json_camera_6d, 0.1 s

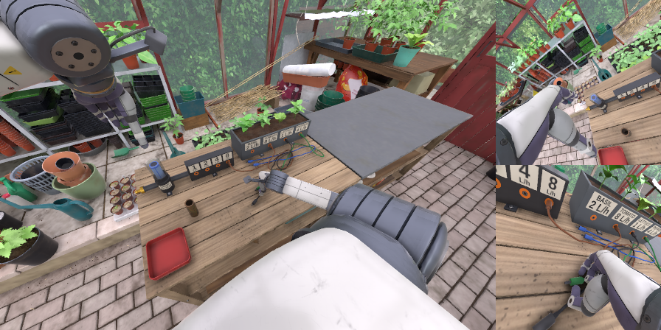R 59 112 789, -14 67 73, 0 -73 68, 13, tips 18 27 107, 17 66 108, 6 44 74, -10 40 66, -21 39 60. L -257 -80 379, 0 68 74, 63 57 -52, 96, tips 15 12 123, 21 -106 124, 4 -106 125, -13 -107 122, -28 -104 102. Base. Camera 1453, 0 -68 -74
{"right": {"position": [0.059, 0.112, 0.789], "rotation": [-0.990, -0.095, -0.108, -0.004, -0.733, 0.680], "gripper": 0.013, "thumb": [0.018, 0.027, 0.107], "index": [0.017, 0.066, 0.108], "middle": [0.006, 0.044, 0.074], "ring": [-0.010, 0.040, 0.066], "little": [-0.021, 0.039, 0.060]}, "left": {"position": [-0.257, -0.080, 0.379], "rotation": [0.773, -0.466, 0.430, 0.634, 0.569, -0.524], "gripper": 0.096, "thumb": [0.015, 0.012, 0.123], "index": [0.021, -0.106, 0.124], "middle": [0.004, -0.106, 0.125], "ring": [-0.013, -0.107, 0.122], "little": [-0.028, -0.104, 0.102]}, "base": [0.000, 0.000, 0.000]}

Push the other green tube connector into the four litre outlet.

{"right": {"position": [0.070, 0.108, 0.794], "rotation": [-0.988, -0.056, -0.145, -0.058, -0.732, 0.679], "gripper": 0.012, "thumb": [0.017, 0.027, 0.106], "index": [0.017, 0.067, 0.108], "middle": [0.006, 0.044, 0.075], "ring": [-0.010, 0.041, 0.066], "little": [-0.021, 0.039, 0.059]}, "left": {"position": [-0.257, -0.080, 0.379], "rotation": [0.773, -0.466, 0.430, 0.634, 0.569, -0.524], "gripper": 0.096, "thumb": [0.015, 0.012, 0.123], "index": [0.021, -0.106, 0.124], "middle": [0.004, -0.106, 0.125], "ring": [-0.013, -0.107, 0.122], "little": [-0.028, -0.104, 0.102]}, "base": [0.000, 0.000, 0.000]}
